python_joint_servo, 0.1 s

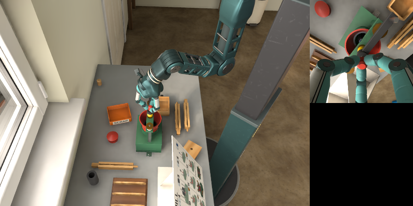R joints -68 -9 130 -15 -83 -157, 208 263 236, -3 3 -100, -73 -68 0, 11, tips 0 -12 152, 12 7 151, -13 8 152. Torso joints 830. Base. Camera -189 758 1042, 38 -50 -78, -78 -63 3
arm.servo_j([-1.193, -0.159, 2.270, -0.255, -1.453, -2.736])
arm.gripper.move(0.011)
arm.move_thumb(0.000, -0.012, 0.152)
arm.move_index(0.012, 0.007, 0.151)
arm.move_middle(-0.013, 0.008, 0.152)
torso.move(0.830)
base.move(0.000, 0.000, 0.000)

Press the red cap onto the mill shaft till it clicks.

arm.servo_j([-1.193, -0.166, 2.255, -0.255, -1.432, -2.730])
arm.gripper.move(0.008)
arm.move_thumb(-0.001, 0.008, 0.139)
arm.move_index(-0.013, -0.005, 0.134)
arm.move_middle(0.014, -0.009, 0.132)
base.move(0.000, 0.000, -0.001)
